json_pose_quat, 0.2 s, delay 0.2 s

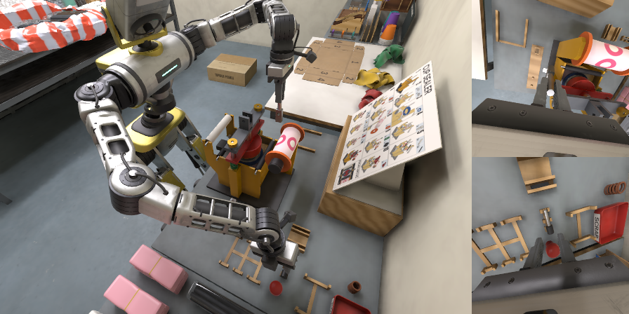R 619 -290 76, 27 0 -96, 96 0 27, 29. L 440 136 311, 8 -8 -99, 0 -100 8, 13. Base. Camera 624 -506 749, -33 58 -74, 89 45 -5
{"right": {"position": [0.619, -0.290, 0.076], "rotation": [0.097, 0.701, 0.700, 0.098], "gripper": 0.029}, "left": {"position": [0.440, 0.136, 0.311], "rotation": [0.039, 0.998, 0.001, 0.042], "gripper": 0.013}, "base": [0.000, 0.000, 0.000]}

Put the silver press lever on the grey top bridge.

{"left": {"position": [0.410, 0.093, 0.400], "rotation": [0.061, 0.996, -0.004, 0.067], "gripper": 0.000}}
